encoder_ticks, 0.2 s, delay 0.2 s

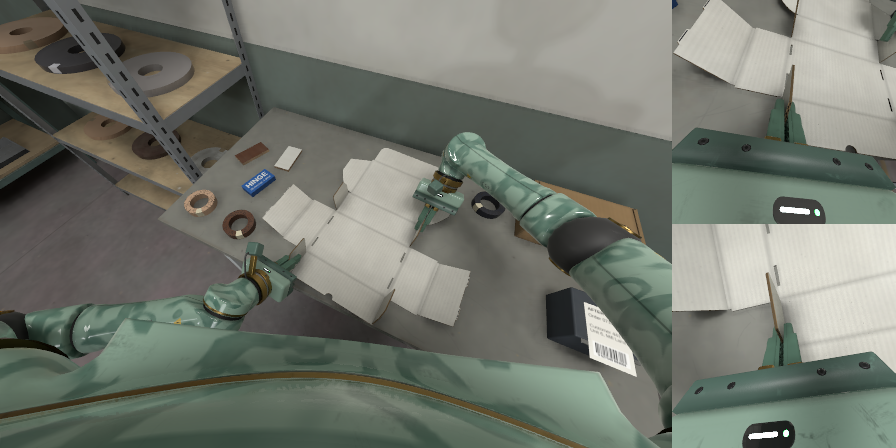R joints 61 25 -63 57 125 -123 -86, 473 -195 39, -46 23 -86, 43 90 1, 2. L joints 14 53 -70 130 -12 -58 86, 342 134 45, 73 -36 -58, -44 -90 1, 3. Torso joints 344. Base. Head 6 59. Camera 130 7 585, 51 5 -86, 10 -99 0
2739,2329,1327,2692,3470,653,1074,2,2206,2651,1253,3524,1914,1385,3031,3,344,0,0,2048,2114,2719

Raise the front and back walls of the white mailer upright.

2696,2446,1311,3058,3253,776,1231,0,2406,2579,1271,3547,2515,1075,2914,0,343,0,0,2048,2116,2718
